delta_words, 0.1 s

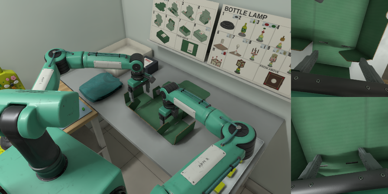R 81 823 703, 0 100 0, 72 0 69, 90. L -69 745 833, 1 100 0, -75 0 -66, 100. Base. Camera 837, -4 67 74, 100 5 0

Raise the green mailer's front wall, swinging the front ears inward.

R left 1 down 18 near 1 tipaway 0 open 1 L right 6 down 9 away 6 tipaway 1 tipright 1 close 1 B500500500
